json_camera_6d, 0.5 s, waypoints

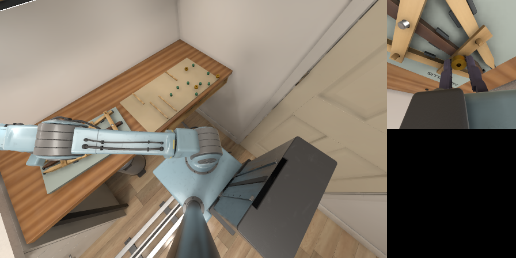R -654 111 625, -1 44 90, 1 90 -44, 25. Base. Camera 1545, 0 -44 -90
{"arm": {"position": [-0.654, 0.111, 0.625], "rotation": [1.000, -0.008, 0.011, 0.012, 0.899, -0.438], "gripper": 0.025}, "base": [0.000, 0.000, 0.000]}

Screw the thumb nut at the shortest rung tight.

{"arm": {"position": [-0.654, 0.112, 0.625], "rotation": [1.000, -0.006, 0.010, 0.010, 0.899, -0.438], "gripper": 0.041}, "base": [0.000, 0.000, 0.000]}
